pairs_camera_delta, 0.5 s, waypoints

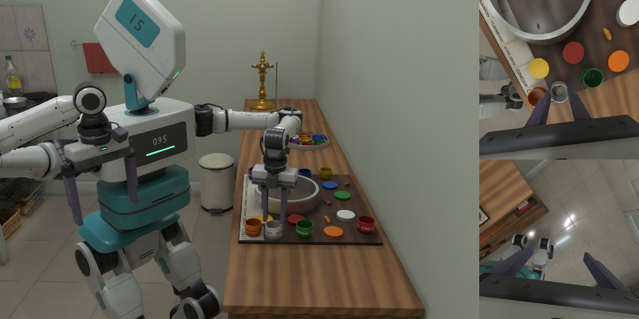R -306 111 965, 1 92 38, -70 28 -65, 128. L 106 180 1289, 1 93 38, 96 10 -28, 42. Base. Camera 1491, -1 -92 -38

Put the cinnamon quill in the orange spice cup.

R: position x=+1 y=+0 z=+0 | L: position x=+55 y=-38 z=+47 rotation rx=-0.3 ry=-14.5 rz=-6.0 grip=-17 | base forward=+0 left=+0 turn_left=+0.0
